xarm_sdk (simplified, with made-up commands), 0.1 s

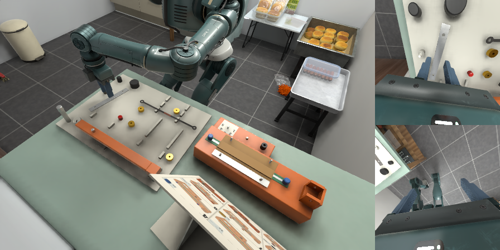R 357 -214 268, 0 0 -100, 0 -100 0, 110. L 521 108 50, -1 0 -100, -12 99 0, 32. Base. Camera 649 726 561, -41 -46 -79, -77 64 2
right.set_servo_cartesian([357.2, -214.1, 267.8, -180.0, 0.0, 0.0])
right.set_gripper_position(850)
left.set_servo_cartesian([520.6, 108.5, 49.8, 180.0, -0.3, -173.1])
left.set_gripper_position(250)
base.move(0.0, 0.0, 0.0)

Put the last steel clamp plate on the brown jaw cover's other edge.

left.set_servo_cartesian([521.5, 108.4, 46.8, 180.1, 0.1, -173.1])
base.move(0.2, -0.1, 0.0)
